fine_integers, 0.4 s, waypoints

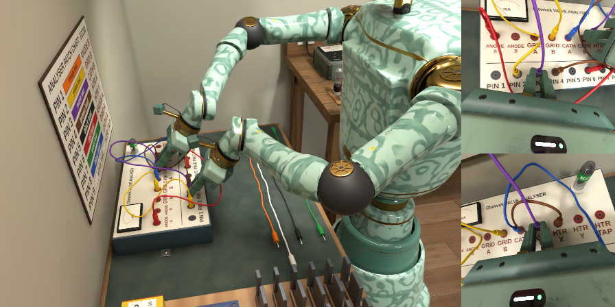R 676 -43 87, 64 0 -77, 0 -100 1, 10. L 593 86 85, 61 -17 -77, -26 -97 1, 10. Base. Camera 576 848 699, -9 -82 -56, -99 15 -6
67564,-4340,8657,29493,62,10686,1036,59281,8587,8466,28426,-3680,10205,1049,0,0,0

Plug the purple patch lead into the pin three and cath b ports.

67544,-4324,7548,29639,93,10264,0,59248,8571,7627,28576,-3704,9896,31,3,-4,-1
